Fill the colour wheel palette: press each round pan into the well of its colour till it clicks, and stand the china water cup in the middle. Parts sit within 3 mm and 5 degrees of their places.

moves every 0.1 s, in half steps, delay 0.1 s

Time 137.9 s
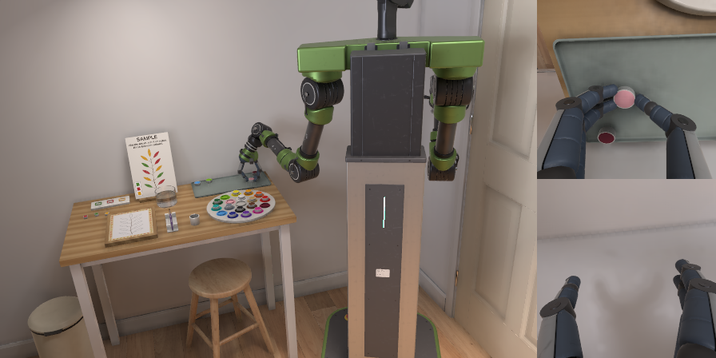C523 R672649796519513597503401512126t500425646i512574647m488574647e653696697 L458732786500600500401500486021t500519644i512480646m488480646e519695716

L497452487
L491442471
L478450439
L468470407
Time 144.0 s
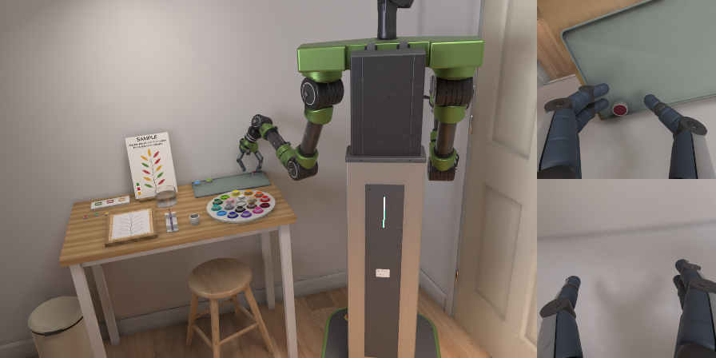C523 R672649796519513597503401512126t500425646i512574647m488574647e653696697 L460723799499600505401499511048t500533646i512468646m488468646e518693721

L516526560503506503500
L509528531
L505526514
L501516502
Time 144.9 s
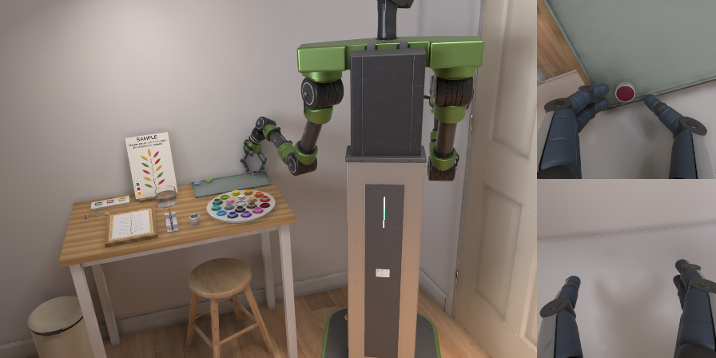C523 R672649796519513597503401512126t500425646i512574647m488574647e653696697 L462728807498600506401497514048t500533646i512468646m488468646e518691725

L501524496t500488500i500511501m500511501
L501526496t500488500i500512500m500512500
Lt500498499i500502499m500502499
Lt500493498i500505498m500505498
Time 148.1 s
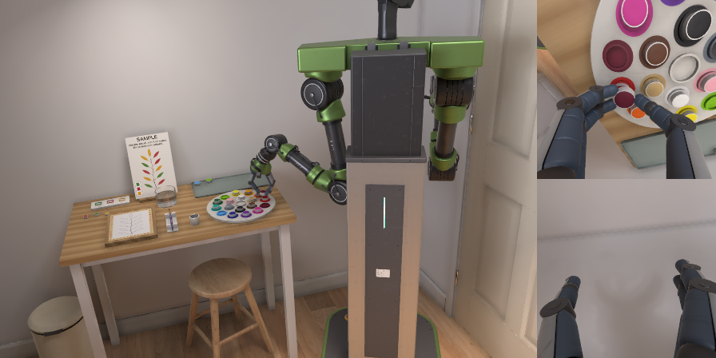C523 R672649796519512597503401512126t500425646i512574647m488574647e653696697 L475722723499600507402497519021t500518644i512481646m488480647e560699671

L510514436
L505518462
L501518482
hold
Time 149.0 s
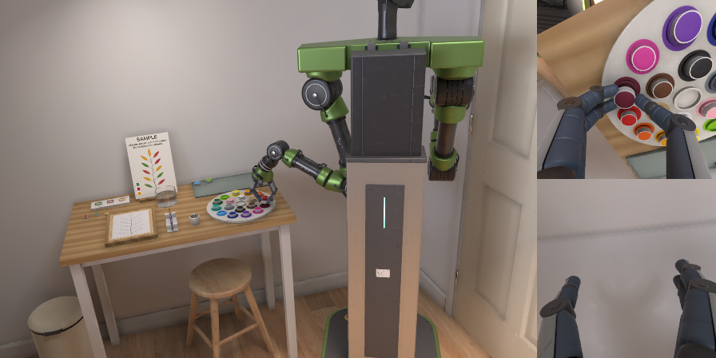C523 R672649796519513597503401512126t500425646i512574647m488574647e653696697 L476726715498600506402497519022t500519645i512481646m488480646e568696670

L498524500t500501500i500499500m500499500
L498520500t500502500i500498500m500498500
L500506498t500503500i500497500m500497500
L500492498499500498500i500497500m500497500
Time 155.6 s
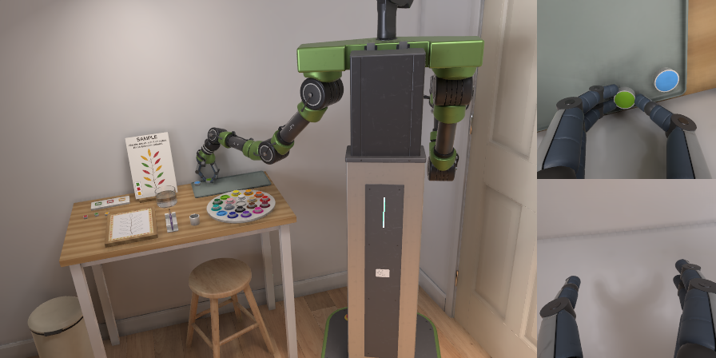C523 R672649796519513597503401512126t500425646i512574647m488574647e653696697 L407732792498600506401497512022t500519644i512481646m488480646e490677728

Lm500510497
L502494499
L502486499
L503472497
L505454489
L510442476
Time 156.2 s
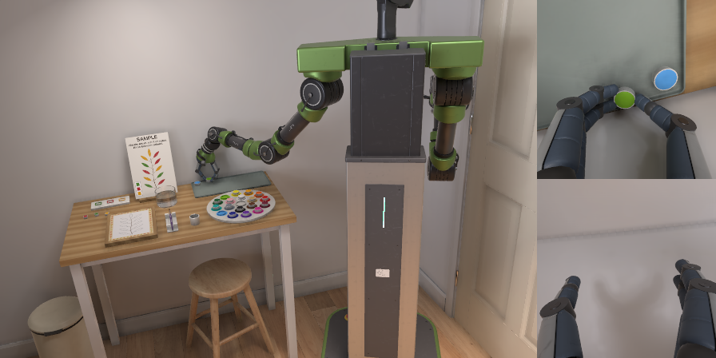C523 R672649796519513597503401512126t500425646i512574647m488574647e653696697 L407729792498600507401497512022t500519644i512481646m488480646e490677728

L523450448
L537466419
L549486395
L554492386
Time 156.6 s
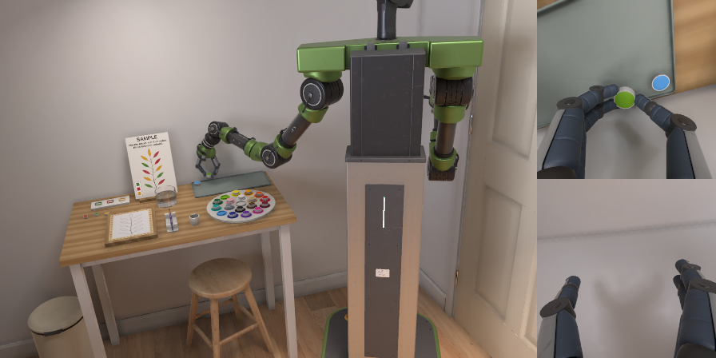C523 R672649796519513597503401512126t500425646i512574647m488574647e653696697 L411722783498600507401497512022t500519644i512481646m488480646e496685720

L555498382
L557498382
L555500382
L554500384
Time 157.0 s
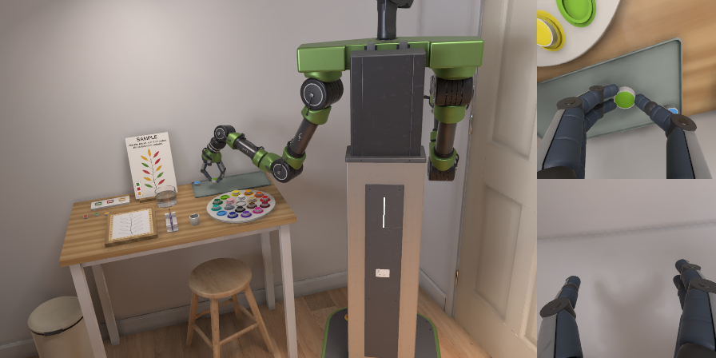C523 R672649796519513597503401512126t500425646i512574647m488574647e653696697 L420722763497600507401497512021t500519644i512481646m488480646e507694707

L550500393
L545502404
L536508424
L526514445
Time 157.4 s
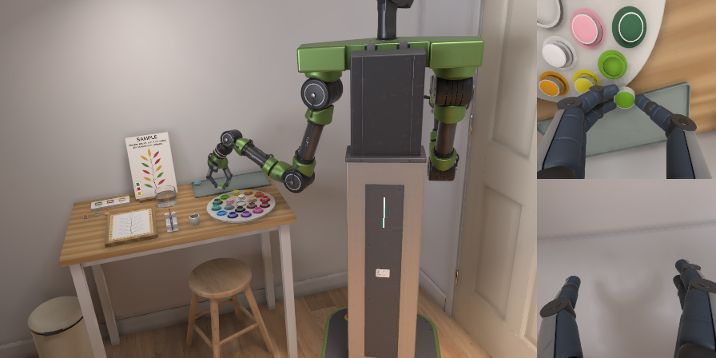C523 R672649796519512597503401512126t500425646i512574647m488574647e653696697 L428722746497600507401497512021t500519644i512481646m488480646e517699697

L515516467
L508516485
hold
L500506498
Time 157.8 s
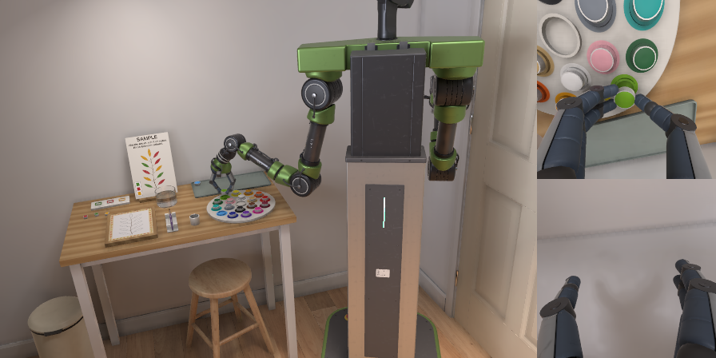C523 R672649796519513597503401512126t500425646i512574647m488574647e653696697 L431725741498600507401497512021t500519644i512481646m488480646e520700695

L500500498
hold
hold
L500506498t500495499i500504499m500505499
L500516498t500501500i500501500m500501500
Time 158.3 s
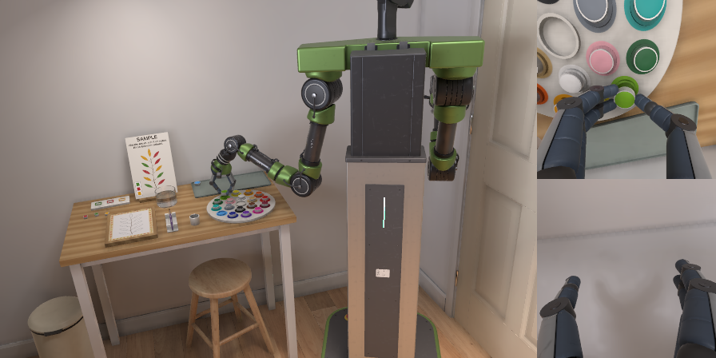C523 R672649796519513597503401512126t500425646i512574647m488574647e653696697 L431726741498600507401497512022t500519644i512481646m488480646e520700695

L501522496t500501500i500499500m500499500
L501518496t500502500i500497500m500497500
L500504498500500498500t500502500i500497500m500497500
L500492498499500498500
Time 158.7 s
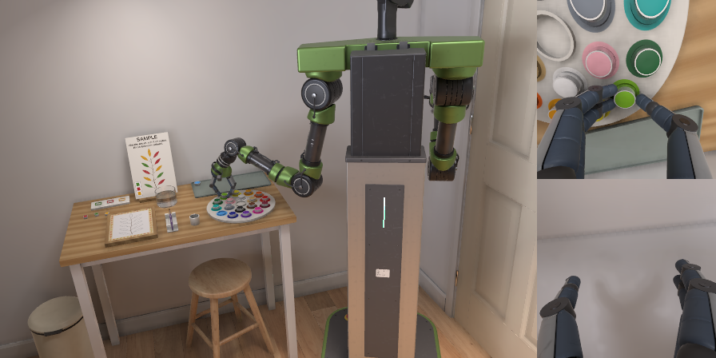C523 R672649796519513597503401512126t500425646i512574647m488574647e653696697 L431729740498600506401497512027t500522645i512478646m488477647e521700694

L502478499496500493500
L509472498491500487500t500502500i500499500
L523474498489500485500i500498500
L536484497489500485500t500502500
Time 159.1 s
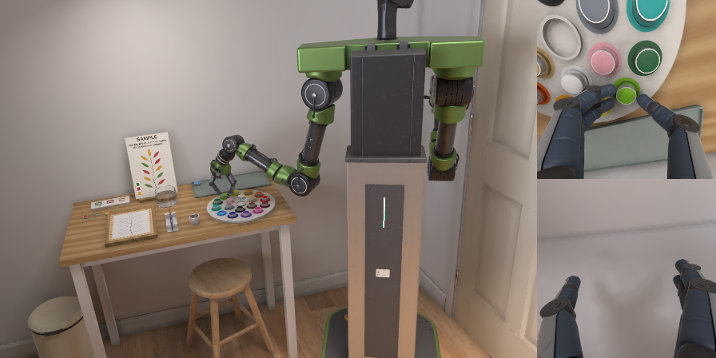C523 R672649796519513597503401512126t500425646i512574647m488574647e653696697 L433725740505600502401505512031t500524645i512476646m488476647e518699697

L538494495492500490500
L530504495
L517512496
L509520498t500501501m500499500
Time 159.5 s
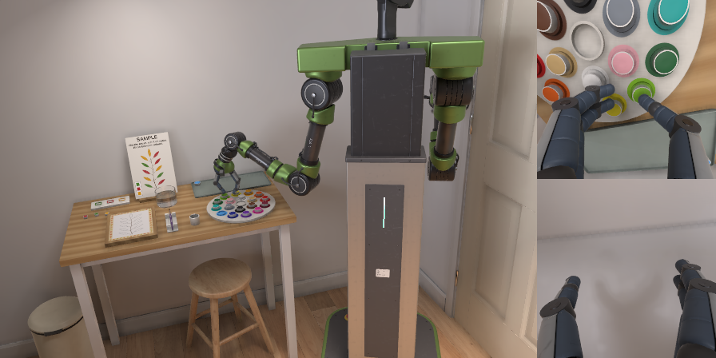C523 R672649796519513597503401512126t500425646i512574647m488574647e653696697 L438726740508600499401508512032t500525645i512476646m488476647e519700696

L502528499
L502540499t500501501
L505540497
L507538498t500503502
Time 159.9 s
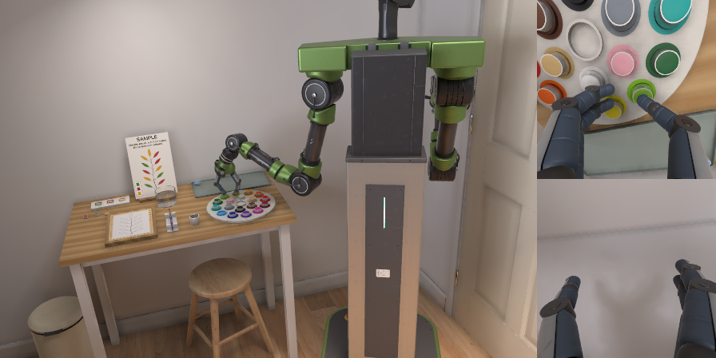C523 R673649796519512597503401512126t500425646i512574647m488574647e653696697 L437727740505600500401505512030t500522643i512476646m488475647e520700696

Lt500505503
Lt500506503
Lt500506504
Lt500507504
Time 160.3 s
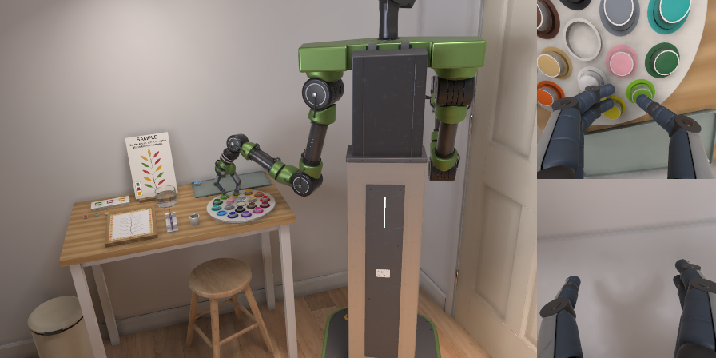C523 R673649796519512597503401512126t500425646i512574647m488574647e653696697 L437727740504600500401504512030t500522644i512476646m488475647e521700696

L507522498t500516504i500492500m500493500
L507498498t500519504
L497482505499502489500t500520503i500494500
L481472520500504494500t500518502
L457470539502506499500t500512500
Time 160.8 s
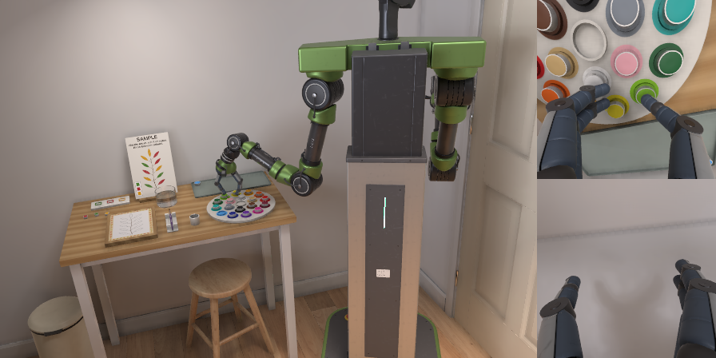C523 R672649796519513597503401512126t500425646i512574647m488574647e653696698 L438725741507600499401507512052t500538647i512468646m488469647e518700697

L439476561505510503500t500496499
L425488578507514506500t500491499
L413494591506518508500t500491499
L407498598508518508500t500495499
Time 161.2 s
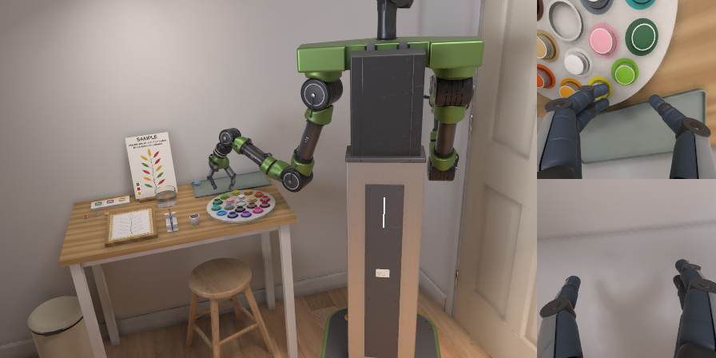C523 R672648796519512597503401512126t500425646i512574647m488574647e653696698 L427722751506600501402506518052t500537646i512468646m488468647e507695705

L405498600508518510500
L405498600510518511500
L405496600510518511500
L409498597510518509500
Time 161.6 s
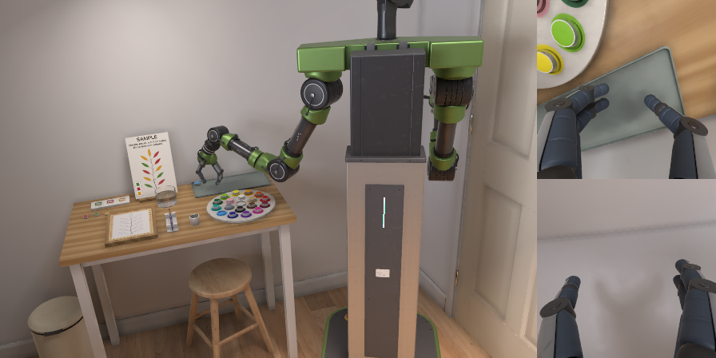C523 R672649796519513597503401512126t500425646i512574647m488574647e653696697 L411722768502600504404500529048t500534645i512468646m488468647e494686715

L415504590510516509500
L430514573508514508500
L450524549507510506500
L472530528
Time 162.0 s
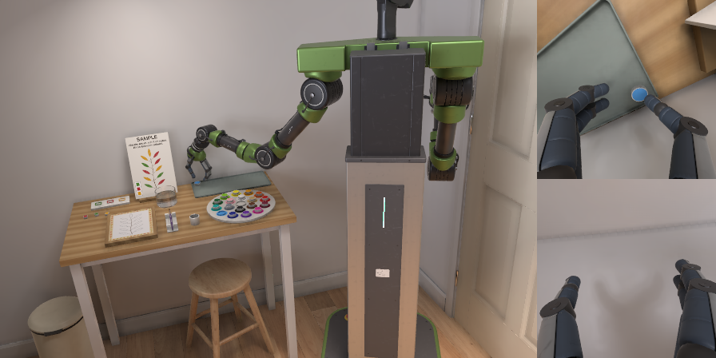C523 R672649796519513597503401512126t500425646i512574647m488574647e653696697 L397724783499600509407495538048t500534645i512468646m488468647e484675722

L489528512
L497518503
hold
hold
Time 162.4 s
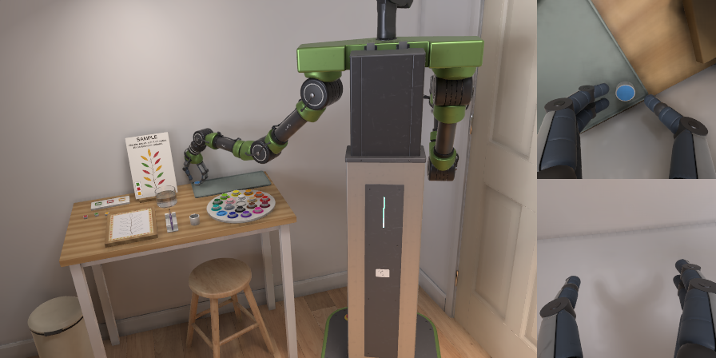C523 R672649796519513597503401512126t500425646i512574647m488574647e653696697 L394728786498599510408494539048t500534645i512468646m488468647e483674723

hold
hold
L501512496t500496500i500504500m500505500
L501524496t500488500i500512500m500513500
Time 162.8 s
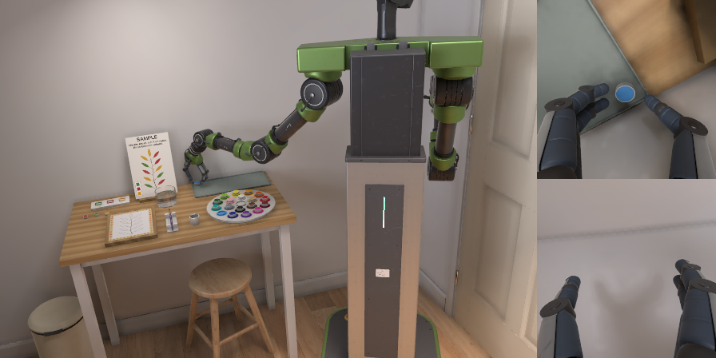C523 R672649796519513597503401512126t500425646i512574647m488574647e653696697 L394729785498599510408494539047t500533645i512469646m488469647e483674723

L501524496t500488500
Lt500489500i500511500m500507500
Lt500495500i500505500m500506499
Lt500501500i500505500m500501500
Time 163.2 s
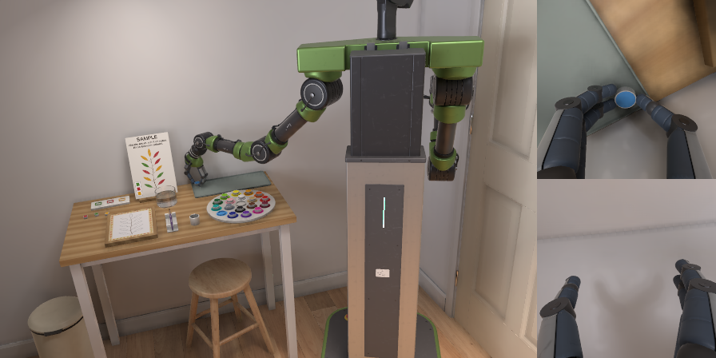C523 R672649796519513597503401512126t500425646i512574647m488574647e653696697 L394732785498599510408494539025t500521646i512480647m488479647e482674723

Lt500496498i500502499m500505498
Lt500490496i500506498m500509497
Lt500486495i500508497m500512496
Lt500488496i500508497
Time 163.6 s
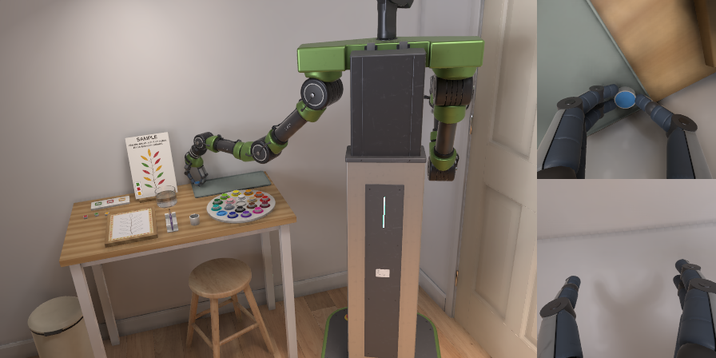C523 R672649796519513597503401512126t500425646i512574647m488574647e653696697 L394732785498599510408494539022t500519644i512481646m488480647e482674723

hold
L502496499
L502484499
L503468497
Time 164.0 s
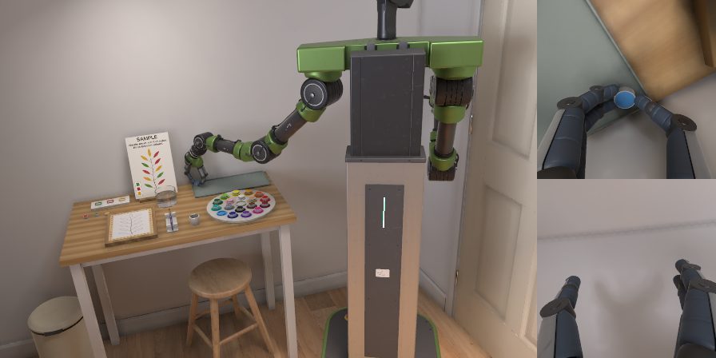C523 R672649796519513597503401512126t500425646i512574647m488574647e653696697 L394732785498599510408494539021t500519644i512481646m488480647e483674723

L508448484502496500500t500493498i500504499m500509497
L518440461500490500500
L533450428500484500500
L545470398500480500500t500492498i500505499
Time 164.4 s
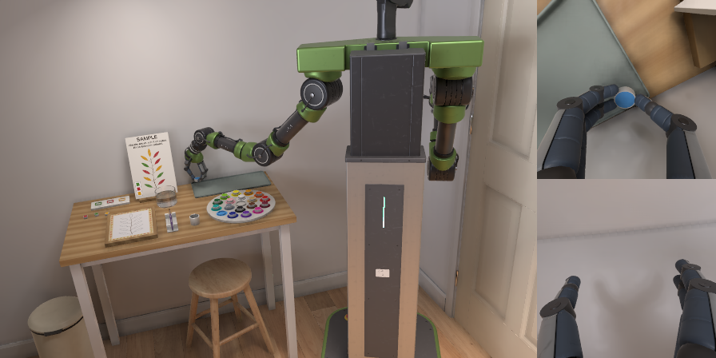C523 R672649796519513597503401512126t500425646i512574647m488574647e653696697 L397723778497599510406493533022t500520645i512481646m488480647e486678720

L554490376500476500500t500491497i500506498m500510497
L558496368500476500500t500489497i500507498m500511497
L561498367500476500500t500489496i500508497m500512496
L561500367498476500500
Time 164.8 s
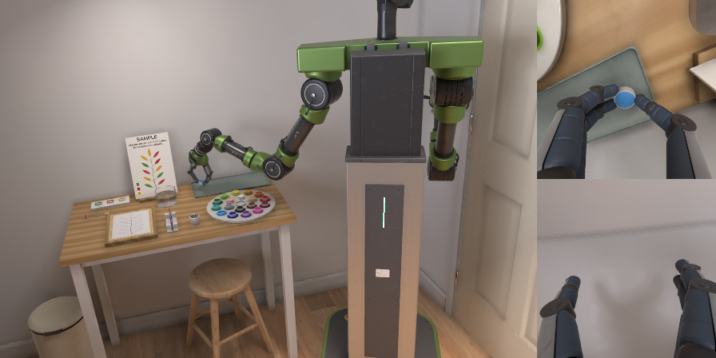C523 R672649796519513597503401512126t500425646i512574647m488574647e653696697 L405722760495599510403493522021t500519645i512481646m488480647e498690708

L561500367499476498500
L559500364499476498500
L559500364500476498500
L559500366500476500500
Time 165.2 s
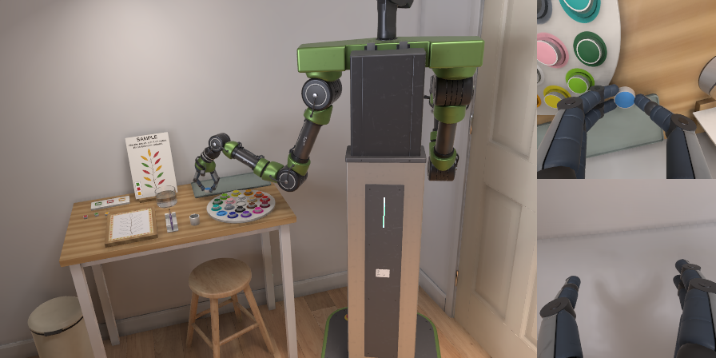C523 R672649796519513597503401512126t500425646i512574647m488574647e653696697 L415722737494599509401493508021t500519645i512481646m488480647e510697697

L561500367498476500500
L558500368498476500500
L557500374499476498500
L549502387500480500500
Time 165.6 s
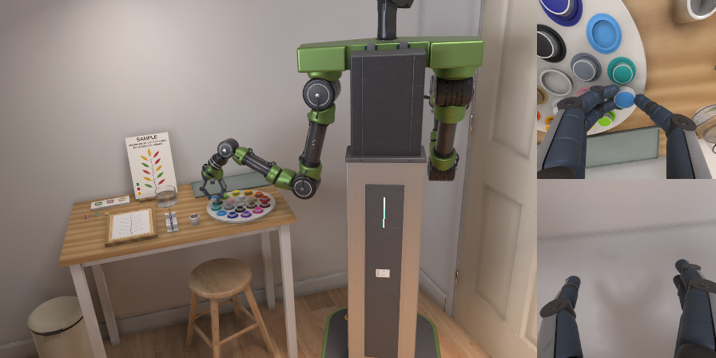C523 R672649796519513597503401512126t500425646i512574647m488574647e653696697 L425722715493599509400493494021t500519644i512481646m488480647e523701689

L542508409500486500500
L529516433
L518518461t500494498i500504499m500509497
L507518481
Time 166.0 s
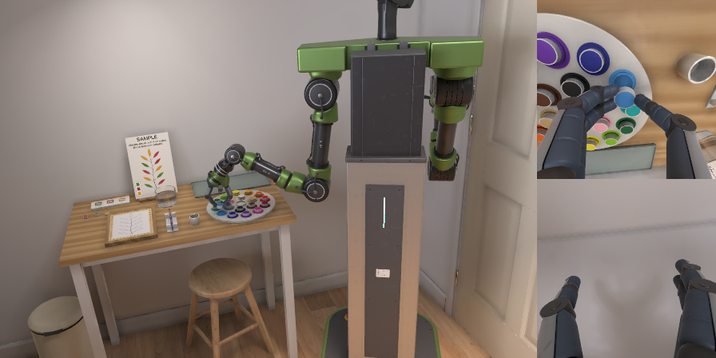C523 R672649796519513597503401512126t500425646i512574647m488574647e653696697 L431724703492599508401493488022t500519645i512481646m488480647e532702686

L503512495498500500500t500493498
L500506498
hold
hold
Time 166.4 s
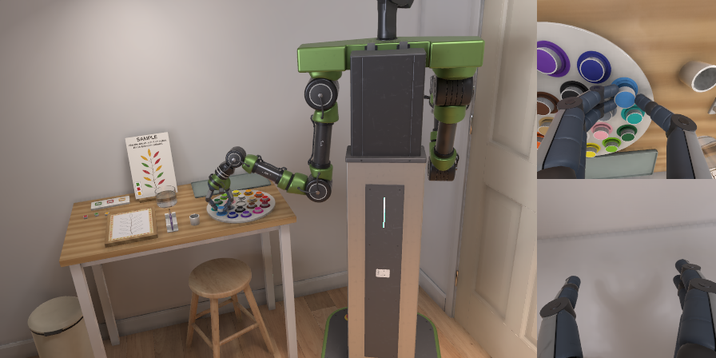C523 R672649796519513597503401512126t500425646i512574647m488574647e653696697 L431726702492599507401493488022t500520645i512481646m488480647e532702686

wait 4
L500500498
hold
hold
L500506498t500496499i500502499m500504499
L500514498t500500499i500501500m500501500
L500518498t500501500i500498500m500499500
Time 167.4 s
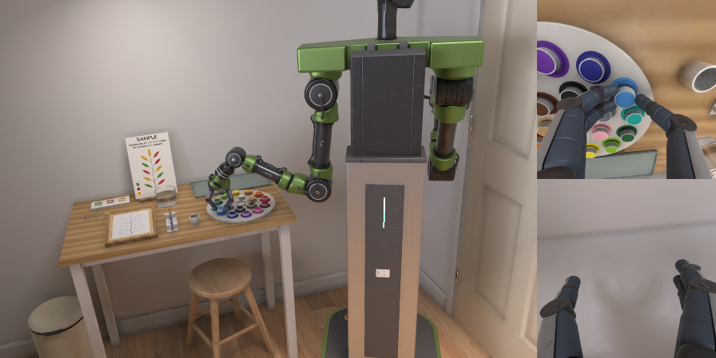C523 R672649796519513597503401512126t500425646i512574647m488574647e653696697 L431727702492599507401493488023t500520645i512481646m488480647e533702686

L500516498t500503500i500497500m500497500
L500506498500500498500t500503500i500496500m500497500
L500494498499500496500
L502482499495500486500t500501500
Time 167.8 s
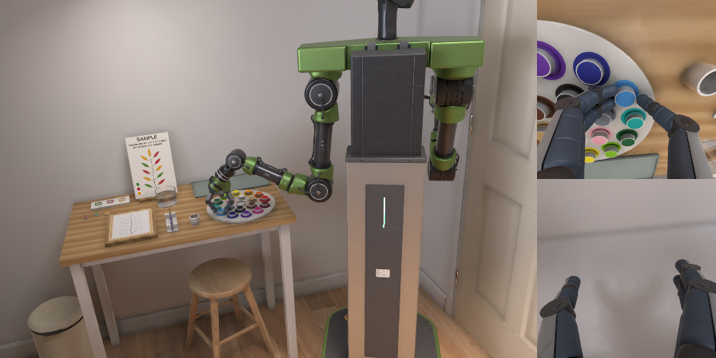C523 R672649796519513597503401512126t500425646i512574647m488574647e653696697 L431729702493600507401494488029t500524645i512478646m488477647e533702686

L506472500493500480500m500499500
L520476503491500477500t500501501
L533484506491500477500i500499501
L536496505
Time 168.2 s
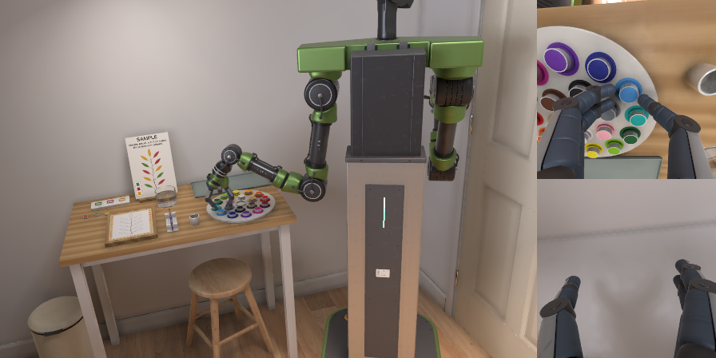C523 R672649796519513597503401512126t500425646i512574647m488574647e653696697 L434725703505600503401505488032t500525645i512477646m488476647e527702687

L528504503t500501500i500499500
L518514501
L509520498
L504530499
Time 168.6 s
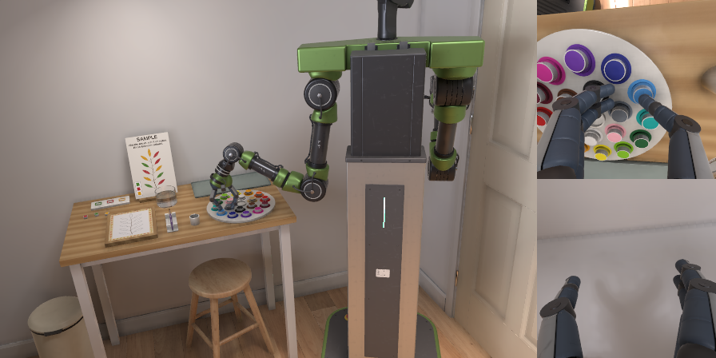C523 R672649796519512597503401512126t500425646i512574647m488574647e653696697 L438726703507600502401508488033t500526645i512476646m488476647e528702687

L502542499
L504542499
hold
Lt500504503
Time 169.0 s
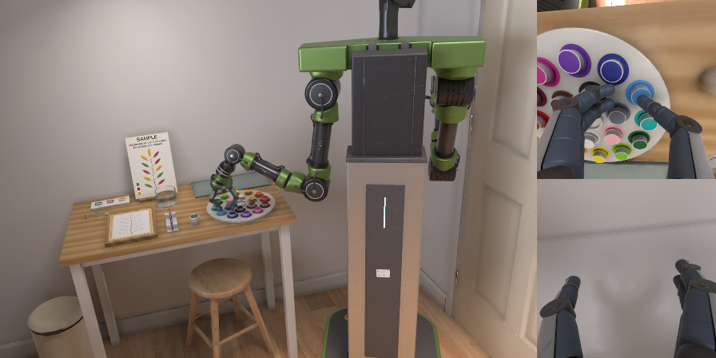C523 R673649796519512597503401512126t500425646i512574647m488574647e653696697 L437727703504600502401504487030t500523643i512476646m488476647e530702687

Lt500504504
Lt500505504
Lt500506504
L508524500t500517504i500491500m500490499
L508500500t500527503i500484500m500484499
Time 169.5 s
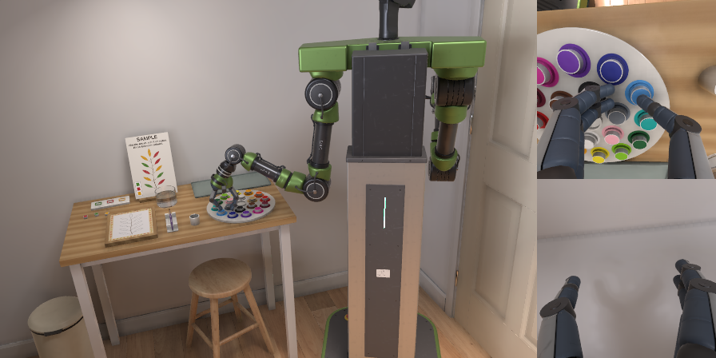C523 R673649796519513597503401512126t500425646i512574647m488574647e653696697 L437727703504600501401504487030t500523643i512475646m488476647e530702687

L502484499501498490500t500529503i500486500m500486500
L493474496500492492500t500529502
L482472491501482496500t500519499
L477474486500472498500t500496499
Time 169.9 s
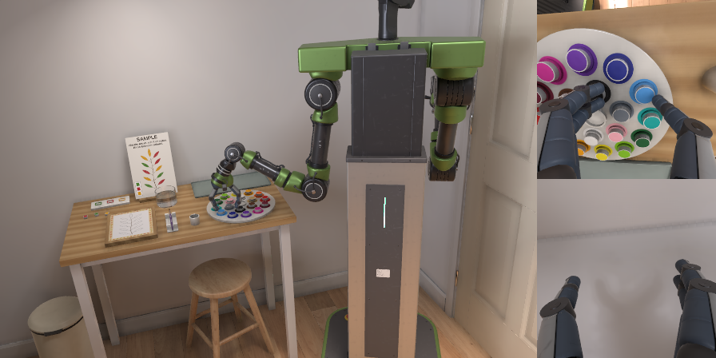C523 R672649796519513597503401512126t500425646i512574647m488574647e653696698 L437724703508600501401508485075t500552647i512461646m488461647e527702688

L471480484500462502500t500488499
L467488483500456502500t500488500
L463494484500454502500t500493500
L461498484500452502500t500497500
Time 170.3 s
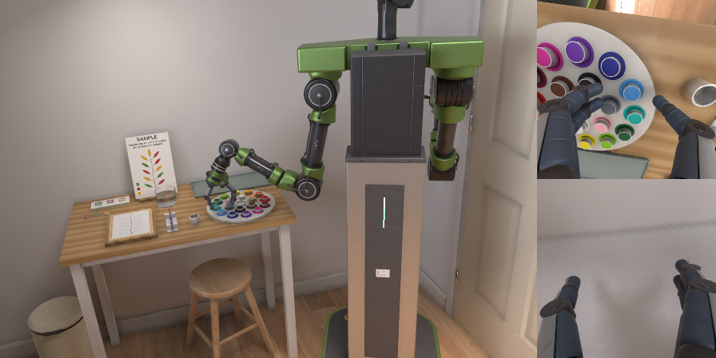C523 R672649796519512597503401512126t500425646i512574647m488574647e653696698 L432721701507600503407507464066t500543646i512460646m488460647e520701689

L459500481497452503500
L461500482497452503500
L461498482497452503500
L461498484497452503500
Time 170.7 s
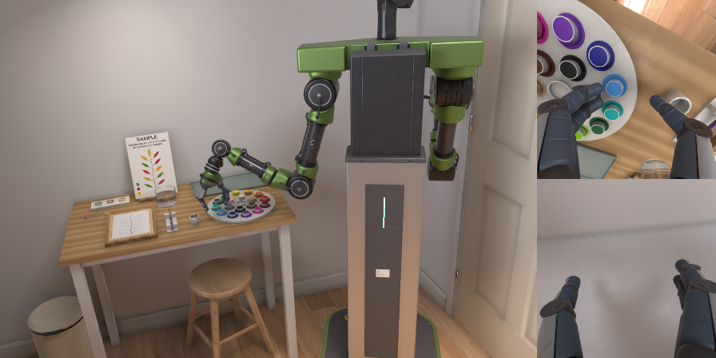C523 R672649796519513597503401512126t500425646i512574647m488574647e653696697 L425721698504600503421506440064t500541646i512460646m488460647e513699690

L461498482497452503500
L461500482498452501500
L461498482498452501500
L461498482498452501500
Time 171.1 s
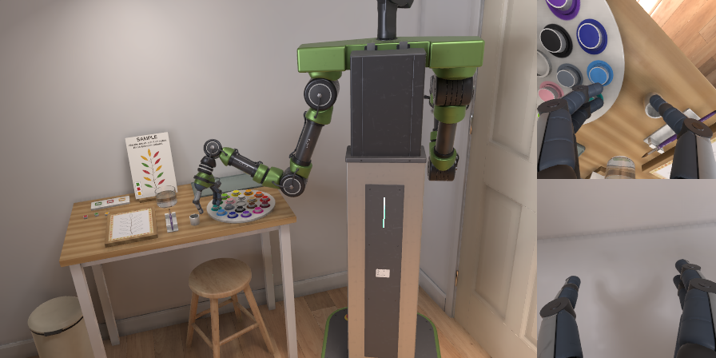C523 R672649796519513597503401512126t500425646i512574647m488574647e653696697 L418721695502600503443504418064t500541646i512460646m488460647e505696692

L463498482498452501500
L463500482498452501500
L463500484498454501500
L465500485496458501500
